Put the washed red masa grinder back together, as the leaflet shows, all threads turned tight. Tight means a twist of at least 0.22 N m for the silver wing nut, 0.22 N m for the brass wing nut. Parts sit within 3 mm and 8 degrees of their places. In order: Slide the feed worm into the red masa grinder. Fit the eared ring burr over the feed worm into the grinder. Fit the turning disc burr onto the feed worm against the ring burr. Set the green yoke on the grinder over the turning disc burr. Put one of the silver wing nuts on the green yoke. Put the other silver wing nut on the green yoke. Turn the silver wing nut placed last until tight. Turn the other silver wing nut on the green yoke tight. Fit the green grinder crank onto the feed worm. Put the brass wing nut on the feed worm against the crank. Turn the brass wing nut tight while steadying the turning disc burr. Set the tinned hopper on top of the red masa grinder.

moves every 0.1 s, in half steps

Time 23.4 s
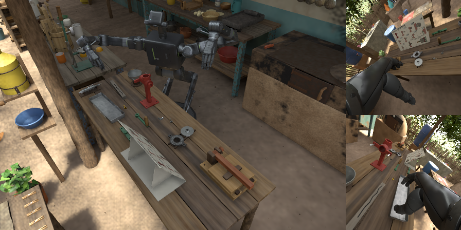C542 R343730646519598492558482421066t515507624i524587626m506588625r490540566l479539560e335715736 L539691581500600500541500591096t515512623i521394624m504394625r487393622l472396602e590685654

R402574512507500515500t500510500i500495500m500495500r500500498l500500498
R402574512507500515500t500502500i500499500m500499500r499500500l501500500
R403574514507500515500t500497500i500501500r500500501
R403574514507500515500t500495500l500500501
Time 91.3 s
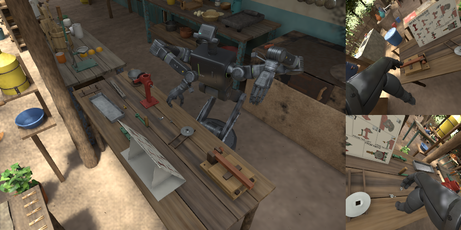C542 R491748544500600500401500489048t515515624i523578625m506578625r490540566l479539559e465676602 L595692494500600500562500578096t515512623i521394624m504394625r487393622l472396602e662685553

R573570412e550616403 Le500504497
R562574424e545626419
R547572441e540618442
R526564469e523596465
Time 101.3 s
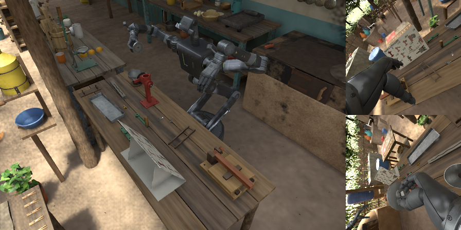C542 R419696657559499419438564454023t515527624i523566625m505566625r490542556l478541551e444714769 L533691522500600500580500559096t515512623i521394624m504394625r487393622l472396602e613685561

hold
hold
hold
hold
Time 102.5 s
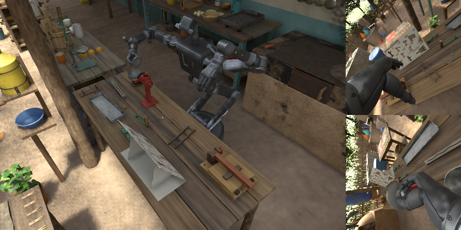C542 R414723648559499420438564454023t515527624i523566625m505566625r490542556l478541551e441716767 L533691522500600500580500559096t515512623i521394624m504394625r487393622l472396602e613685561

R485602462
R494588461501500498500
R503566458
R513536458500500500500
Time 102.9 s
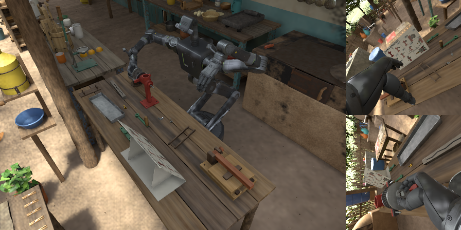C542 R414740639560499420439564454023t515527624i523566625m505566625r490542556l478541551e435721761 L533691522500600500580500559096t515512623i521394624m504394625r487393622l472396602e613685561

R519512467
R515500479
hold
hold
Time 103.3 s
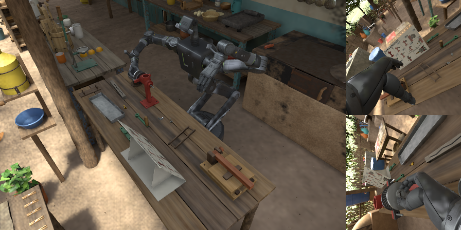C542 R416741635559499420439564454023t515527624i523566625m505566625r490542556l478541551e432723758 L533691522500600500580500559096t515512623i521394624m504394625r487393622l472396602e613685561

hold
R502498501
hold
R503498500497500500500
R501498498496502502500
R501498498494502501500
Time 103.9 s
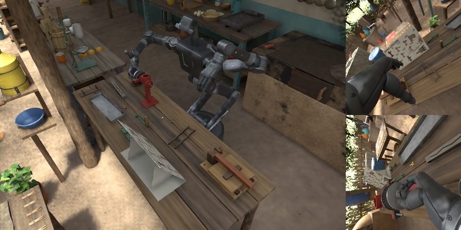C542 R416741635559498419438563453023t515527624i523566625m505566625r490542556l478541551e432723758 L533691522500600500580500559096t515512623i521394624m504394625r487393622l472396602e613685561

R503498500494502501500
R504498498494502501500
R502496497494502501500
R506496492496502502500
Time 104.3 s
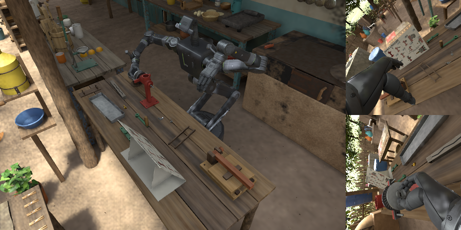C542 R417741634558495419437561452023t515527624i523566625m505566625r490542556l478541551e433724759 L533691522500600500580500559096t515512623i521394624m504394625r487393622l472396602e613685561

R510498490
R511498488498500499500
R509496487498500499500
R510496485
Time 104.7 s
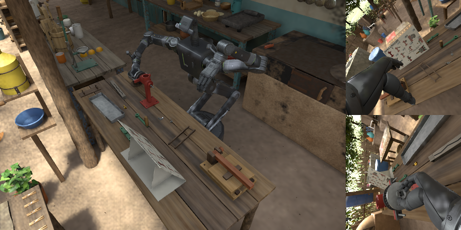C542 R419741632557495418437560451023t515527624i523566625m505566625r490542556l478541551e432724758 L533691522500600500580500559096t515512623i521394624m504394625r487393622l472396602e613685561

R512498487
hold
R501498498
hold
hold
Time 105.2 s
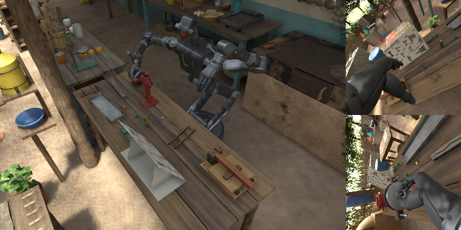C542 R420741630558495418436560451023t515527624i523566625m505566625r490542556l478541551e431725756 L533691522500600500580500559096t515512623i521394624m504394625r487393622l472396602e613685561

hold
Rt502528490i498483495r500501499
hold
hold
hold
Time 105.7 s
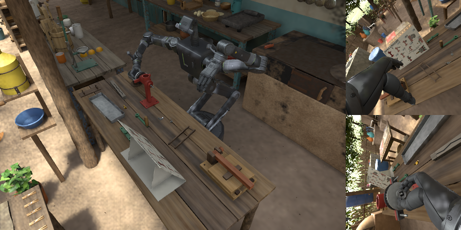C542 R420741630558495418436560451023t514527624i524566626m505566625r490543556l478541551e431725756 L533691522500600500580500559096t515512623i521394624m504394625r487393622l472396602e613685561

R505496496
R510496490
R512498487
R509498487
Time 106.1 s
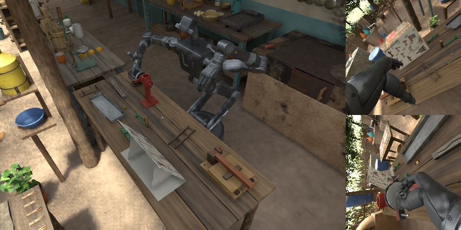C542 R421741628557495418436560451023t513527624i524566626m505566625r490543556l478541551e430725755 L533691522500600500580500559096t515512623i521394624m504394625r487393622l472396602e613685561

hold
Rt504529489
hold
hold
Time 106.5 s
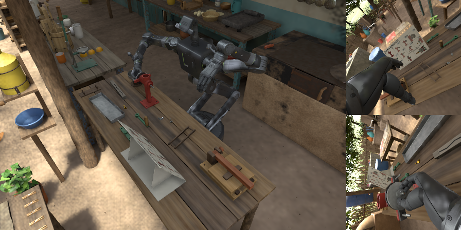C542 R422741627558495418436560451023t513528624i524566626m505566625r490543556l478541551e429725755 L533691522500600500580500559096t515512623i521394624m504394625r487393622l472396602e613685561

R502496501
R502498501t504522493i498487496m501490497
Rt501507498i499495499m500496499
Rt500499500i500501500m499500500
Rt500499500i500501500m500501500
Rt500499500i500502500m500502500
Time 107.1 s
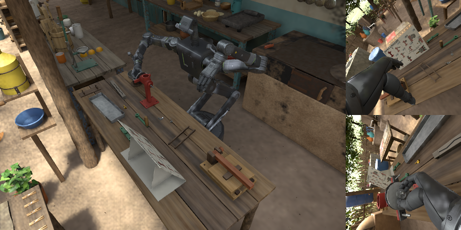C542 R422741627557495418436560451027t514525624i524568626m505567625r490543556l478541551e429725755 L533691522500600500580500559096t515512623i521394624m504394625r487393622l472396602e613685561

Rt500498500i500502500m500502500
Rt500494500i500505500m500505500r500499501l500499501
Rt501490500i500509500m501512500r500499502l500499504
Rt501490500i500510500m502516500r500498506l500499503
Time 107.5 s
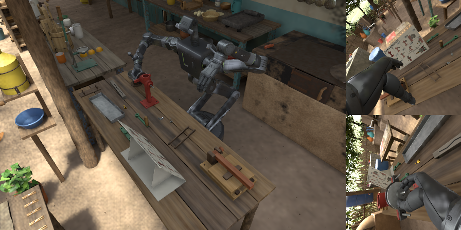C542 R422741627558495418436560451039t514520624i524574626m505573625r490542557l478541553e429725755 L533691522500600500580500559096t515512623i521394624m504394625r487393622l472396602e613685561

Ri500507499m502515499r500499504l501499506
Rt501497500m501510499r500497504
Rm500503500r500498503l501499504
Rm500495501r500499503
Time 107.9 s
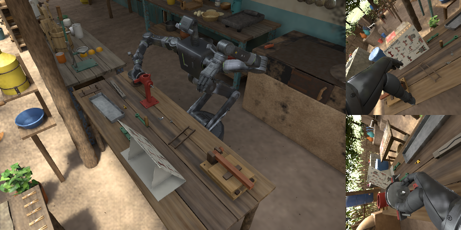C542 R422741627558495418436560451056t515513624i524580625m507588624r490539563l479539558e429725755 L533691522500600500580500559096t515512623i521394624m504394625r487393622l472396602e613685561

R499498502m500493501
Rm500492500
Rm499495500r500501501
Rm500499500r500501501
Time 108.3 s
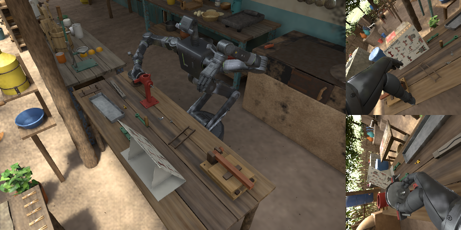C542 R422741628558495418436560451052t515513624i524581625m507580625r490539565l479539559e430725755 L533691522500600500580500559096t515512623i521394624m504394625r487393622l472396602e613685561

R499500502m500501500r500501501
R491500509
R482500522502500501500t500503500i500497500m500497500r500500501
R472498539503500502500t500505500i500495500m500495500
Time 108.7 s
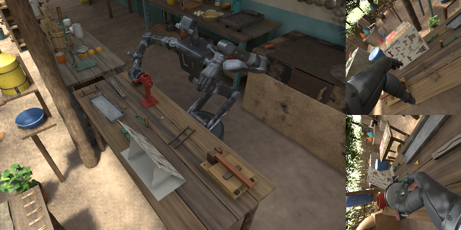C542 R420741629557495418436560452051t515514624i524580625m506580625r490540566l479539559e431725756 L533691522500600500580500559096t515512623i521394624m504394625r487393622l472396602e613685561

R468490551505500506500t500505500
R479476546518498520500t500502500i500499500m500499500
R494460535530496534500t501511498i499495499m500495499r500500498l500500499
R502448528537496544500t500502500i500499500m500499500r499500500l500501500
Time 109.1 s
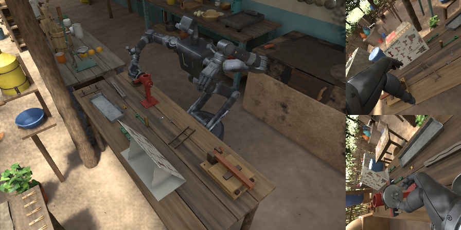C542 R416737639558513420429556457040t515520624i524575625m506575625r490540566l479539559e435720761 L533691522500600500580500559096t515512623i521394624m504394625r487393622l472396602e613685561

R504446525542496547500t500510498i499494499m500495499r500500498l500500499
R505446523543494546500t499496501i500501501m500501501r500500501l500500501
R506448522543494546500e471484472
R506448522543492546500
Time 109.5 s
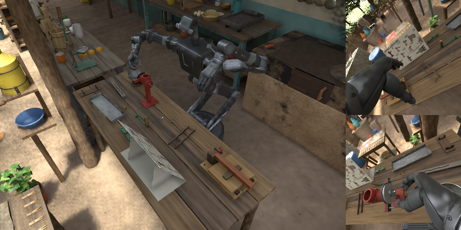C542 R417728645549555432413540470037t515522624i523574625m506573625r490540566l479539560e432717758 L533691522500600500580500559096t515512623i521394624m504394625r487393622l472396602e613685561

R509448521545488544500
R510450520546486543500
R510450520546486543500
R512452518547486541500
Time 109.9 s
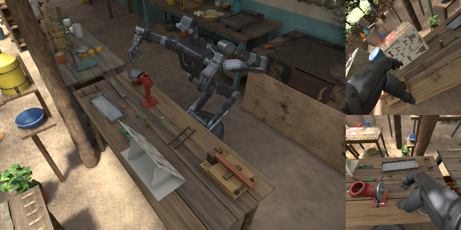C542 R418719650530585457406519472039t515520625i523574626m506574625r490540566l479539560e423712747 L533691522500600500580500559096t515512623i521394624m504394625r487393622l472396602e613685561

R512454518549484538500e465444428
R513458517547484534500e474442437
R511462515541486532500e491438454
R508472513531488525500e501446474
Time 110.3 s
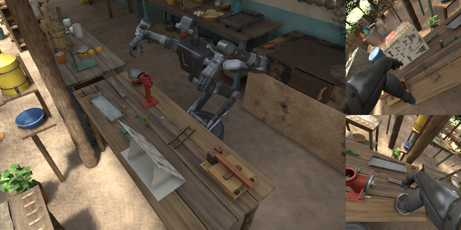C542 R419710655508599490406504467039t515520625i523574626m506574625r490540566l479539560e418700734 L533691522500600500580500559096t515512623i521394624m504394625r487393622l472396602e613685561

R505482511523492516500e508454489
R503492507513496507500
hold
hold
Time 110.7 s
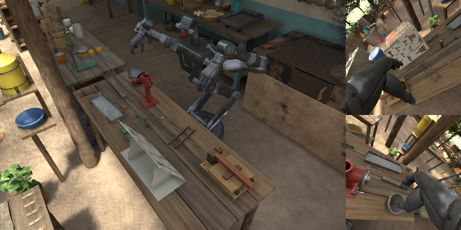C542 R419708657500600501407500464039t515520625i523574626m506574625r490540566l479539560e419694733 L533691522500600500580500559096t515512623i521394624m504394625r487393622l472396602e613685561

hold
B501507502
B502519505
B503533509
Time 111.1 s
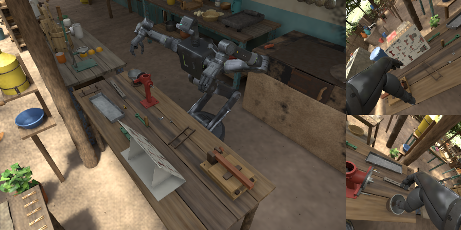C542 R421708653501600500407500463039t515520625i523574626m506574625r490540566l479539560e421694729 L536691519500600499580500560096t515512623i521394624m504394625r487393622l472396602e616685558

B504544512
B505551514
B505555515
B505557515
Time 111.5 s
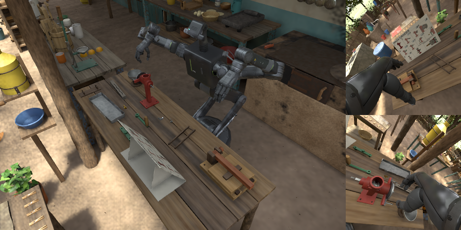C542 R435708626500600500409500459039t515520625i523574626m506574625r490540566l479539560e429694706 L556692498500600500577500564096t515512623i521394624m504394625r487393622l472396602e631686543

B505554514
B504546513
B503536510
B502525507
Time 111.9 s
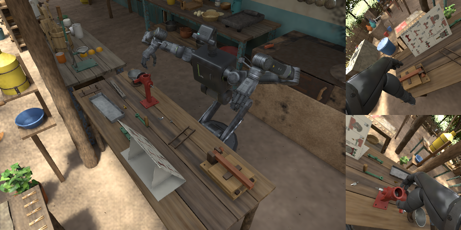C542 R447707606500600501410500455039t515520625i523574626m506574625r490540566l479539560e439695684 L572692482500600501575500566096t515512623i521394624m504394625r487393622l472396602e647685529

B501512503
B501507502
B503514504
B506527507
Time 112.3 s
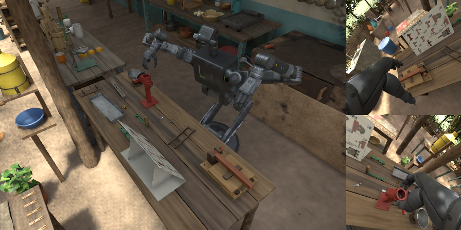C542 R448708603501600499411500455039t515520625i523574626m506574625r490540566l479539560e442695678 L575690480500600499574500567096t515512623i521394624m504394625r487393622l472396602e651685526

B508540510
B509549512
B510555514
B510556514
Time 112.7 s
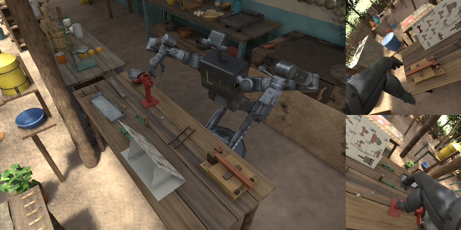C542 R463707576500600501413500451039t515520625i523574626m506574625r490540566l479539560e450694655 L594692459500600500571500570096t515512623i521394624m504394625r487393622l472396602e665686511

B510553513
B509549512
B508540510
B506529508
